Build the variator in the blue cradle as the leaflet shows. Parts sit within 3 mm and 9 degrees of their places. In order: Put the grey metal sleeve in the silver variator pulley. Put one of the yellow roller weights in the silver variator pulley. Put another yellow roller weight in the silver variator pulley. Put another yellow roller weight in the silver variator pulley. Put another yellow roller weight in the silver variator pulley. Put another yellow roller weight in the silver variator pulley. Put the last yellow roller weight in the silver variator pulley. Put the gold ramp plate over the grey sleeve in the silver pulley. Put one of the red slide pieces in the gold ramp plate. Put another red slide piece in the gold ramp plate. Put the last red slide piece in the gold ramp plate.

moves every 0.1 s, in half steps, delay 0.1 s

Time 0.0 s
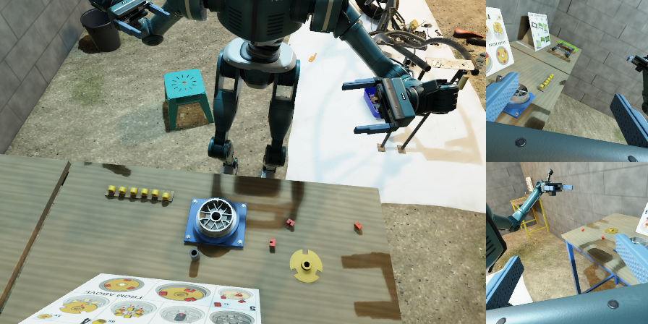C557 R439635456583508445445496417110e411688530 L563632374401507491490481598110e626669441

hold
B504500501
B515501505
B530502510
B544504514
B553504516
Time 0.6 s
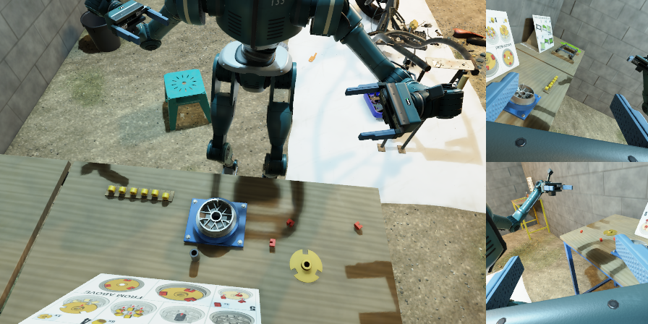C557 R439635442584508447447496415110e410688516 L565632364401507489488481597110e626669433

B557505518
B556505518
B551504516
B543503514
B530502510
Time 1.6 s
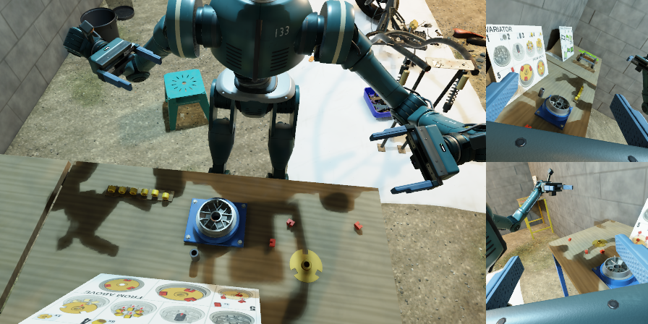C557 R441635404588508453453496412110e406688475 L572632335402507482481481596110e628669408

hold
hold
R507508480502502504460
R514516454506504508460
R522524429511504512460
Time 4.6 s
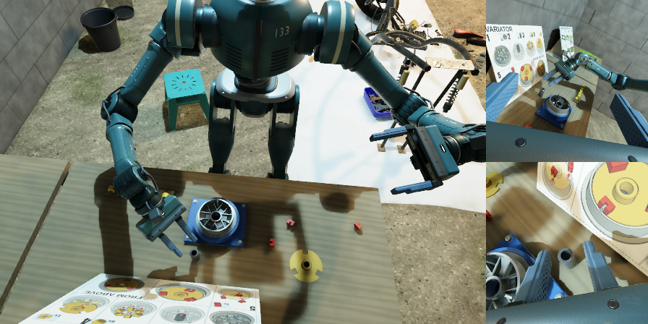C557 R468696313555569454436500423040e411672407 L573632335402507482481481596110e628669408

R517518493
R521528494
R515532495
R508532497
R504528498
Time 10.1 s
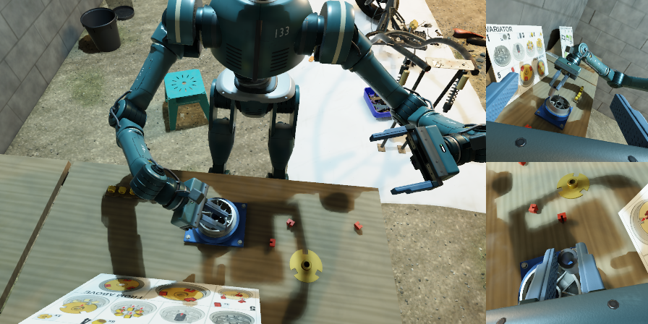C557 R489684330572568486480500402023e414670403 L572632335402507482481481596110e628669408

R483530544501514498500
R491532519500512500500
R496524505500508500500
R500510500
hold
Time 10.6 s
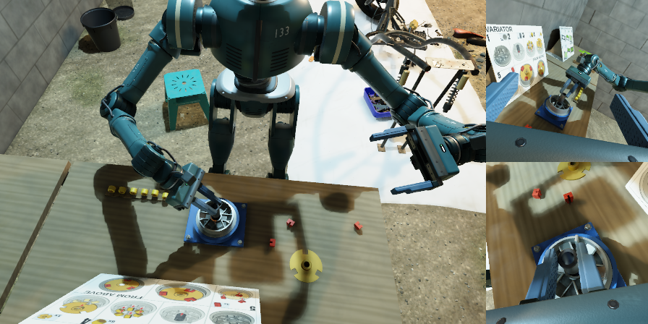C557 R486691338570568478470500405023e409674411 L572632335402507482481481596110e628669408

hold
R500502500
R498506499
R498510499499500502500
R500512500
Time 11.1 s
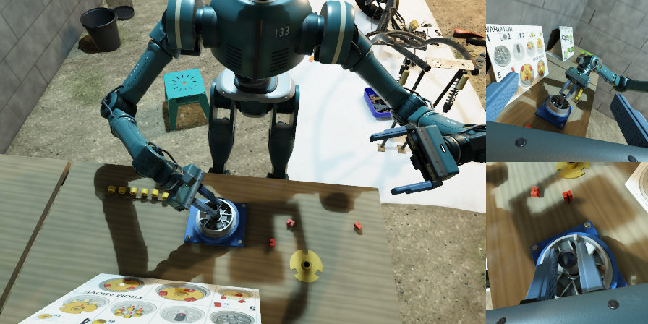C557 R486692338570568478470500405023e409674412 L572632335402507482481481596110e628669408

R500510500
R500510500
R500510500
R500510500
R500512500
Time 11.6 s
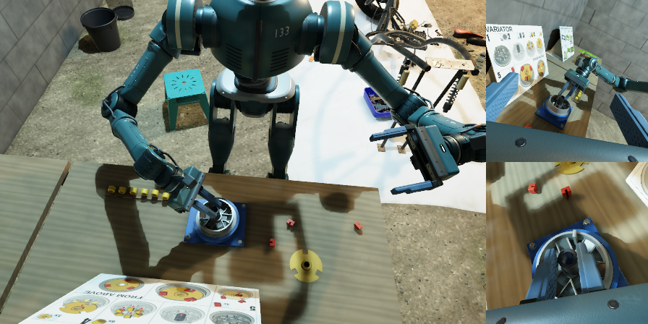C557 R486695338570568478470500405023e409675412 L572632335402507482481481596110e628669408

R500512500
R500510500
R500510500
R500510500
R500510500
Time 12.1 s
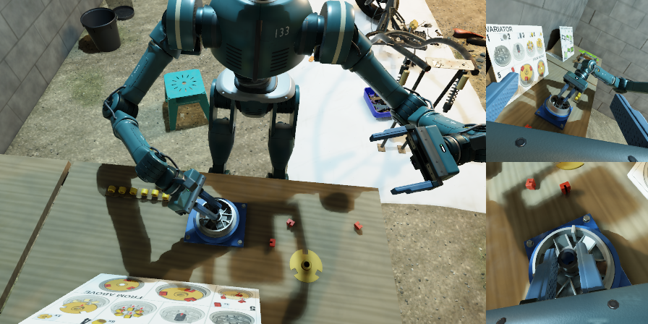C557 R486698338570568478470500405023e409677413 L572632335402507482481481596110e628669408

R500510500
R500510500
R498510499
R498512499
R498512499
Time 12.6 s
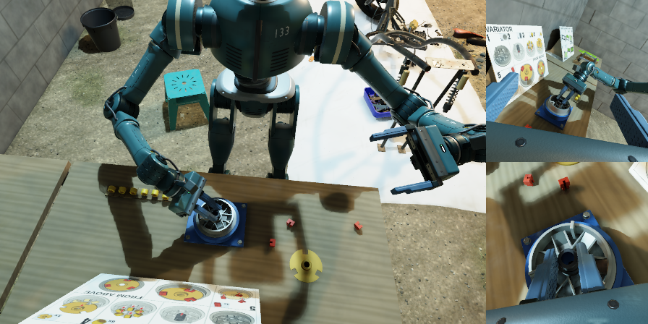C557 R486701338570568478470500405023e410677414 L573632335402507482481481596110e628669408

R500510500
R500506500
hold
hold
R500500500500500500514
R500500500500500500506
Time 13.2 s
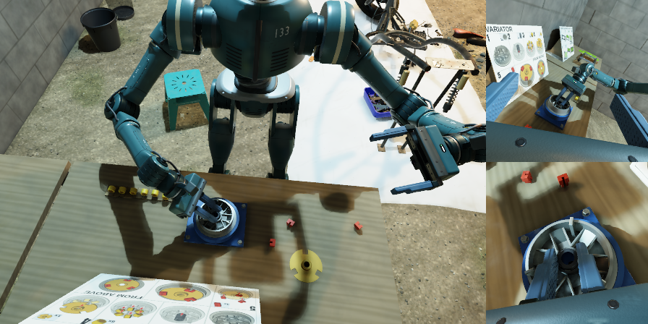C557 R486703338570568478470500405023e410678414 L572632335402507482481481596110e628669408

hold
hold
R500492500
R499474502500498500500
R479462508500496503500
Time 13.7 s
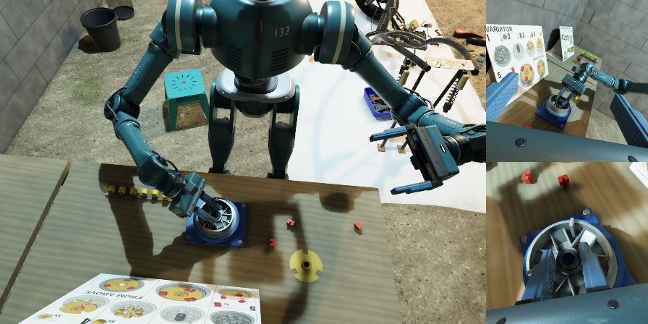C557 R486700338570568478471500404029e410677413 L572632335402507482481481596110e628669408

R446460519502494504500
R417468528502494504500
R404484533502494504500
R399498537502492504500
R396502537502492504500
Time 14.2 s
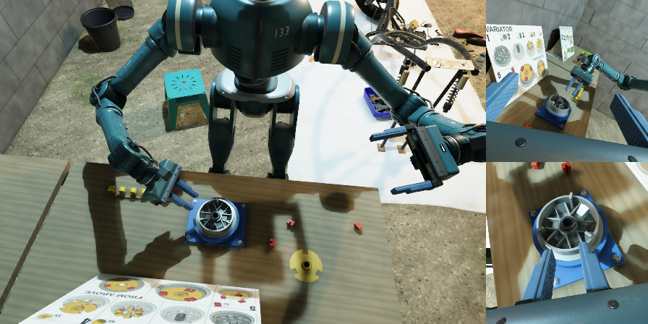C557 R464694346568571483476500403029e398670423 L573632335402507482481481596110e628669408

R393502537500492506500
R396500537500492506500
R395500535502492507500
R395502535503492505500
R397510535503492505500
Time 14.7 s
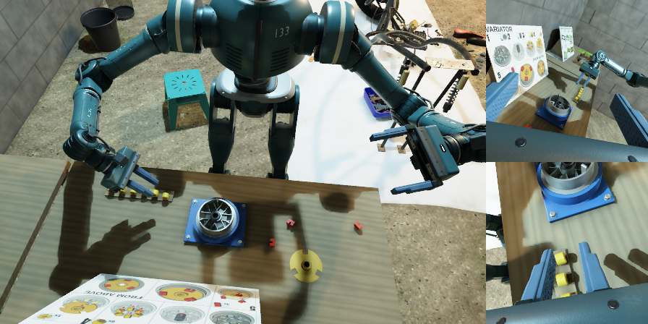C557 R435694356566574489483500401029e388661436 L573632335402507482481481596110e628669408

R403522535500492506500
R425532528500492506500
R457540516502492507500
R482534505
hold
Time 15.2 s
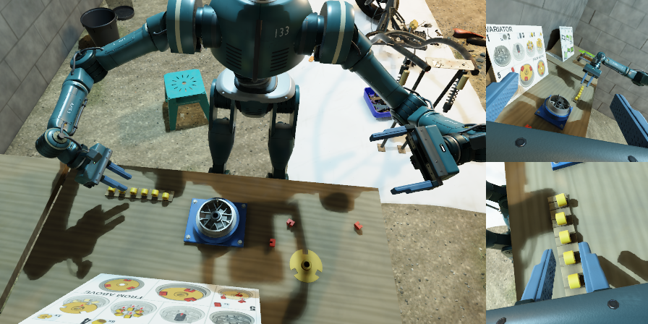C557 R419702362563577494490500401029e386659441 L572632335402507482481481596110e628669408

hold
R500500500
hold
R506508500500498500500
R514518502500496500500
R517530502
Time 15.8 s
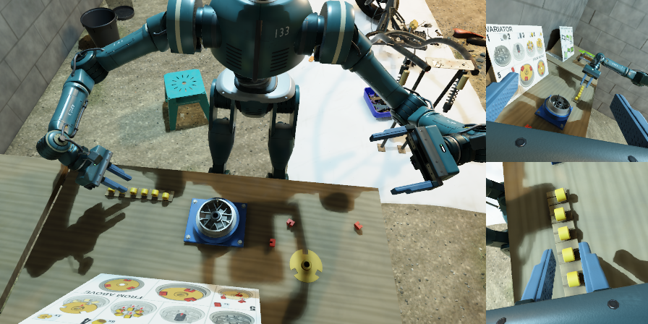C557 R419703362563577494491500400029e386660440 L572632335402507482481481596110e628669408

R511536502
R504530501
hold
hold
hold
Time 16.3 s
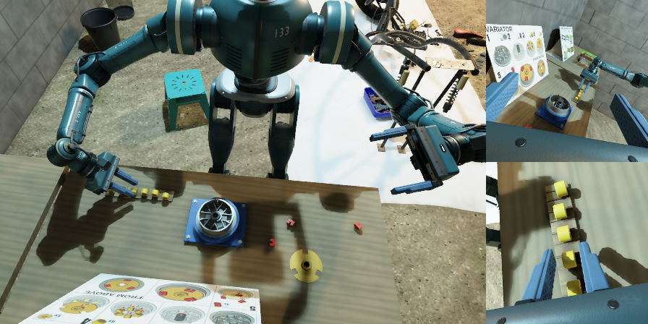C557 R421710362563577495492500400029e387662440 L573632335402507482481481596110e628669408

hold
R500500500500498500480
hold
hold
hold
hold
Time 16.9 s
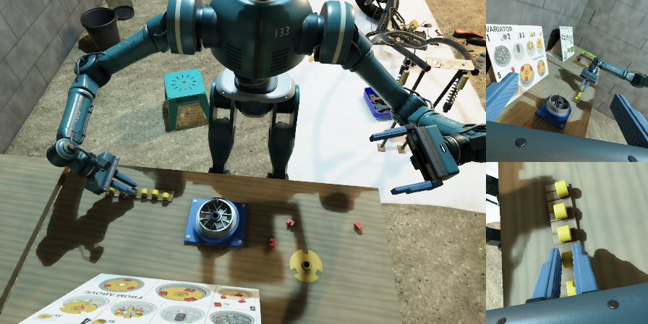C557 R421710362563577495492500400014e387662440 L572632335402507482481481596110e628669408

hold
R500498500500502500495
R500486500500506503500
R504468498500510506500
R518446495501520508500
R533430489502530510500
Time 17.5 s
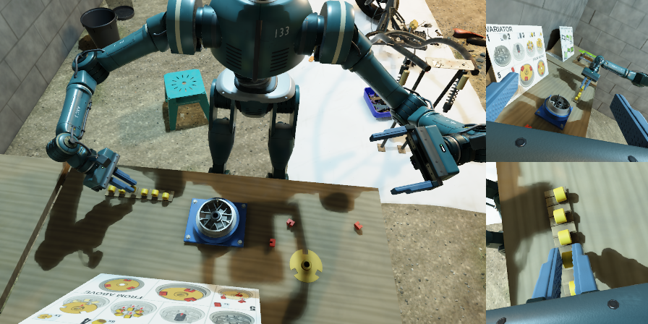C557 R423703362559580490483500401014e385659442 L572632335402507482481481596110e628669408

R557432483504534511500
R579446476505534512500
R594466471506534511500
R600482471506536511500
R600492471506536511500e542538425
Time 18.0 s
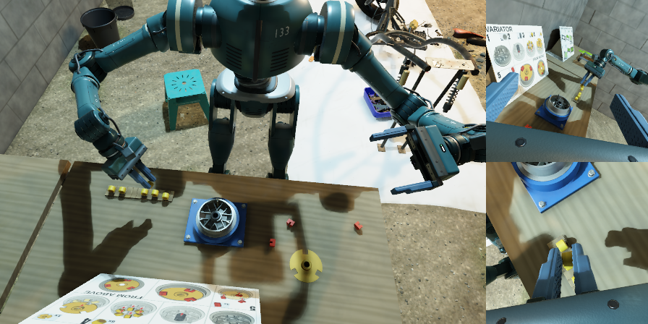C557 R444691355543587477453500412014e388659433 L572632335402507482481481596110e628669408

R601498469509536511500
R600502468509536511500
R600502468509536511500
R597506471511536509500
R593512472512536508500
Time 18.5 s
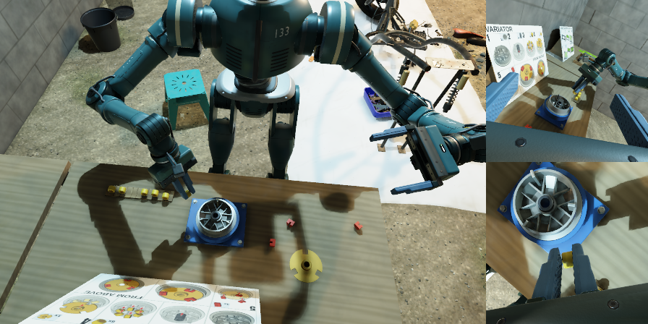C557 R471691346524593473426500433014e406667408 L572632335402507482481481596110e628669408

R571524477512536508500
R546534484512534508500
R522534493509528505500
R505524497506520502500
R498514499503510503500
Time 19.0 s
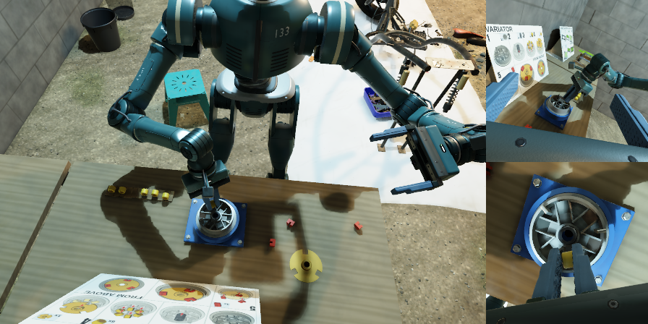C557 R483698342511597477410500456014e420669399 L573632335402507482481481596110e628669408

hold
R500500500500500500500
hold
R500500500
R500504500
R498508499502502501500
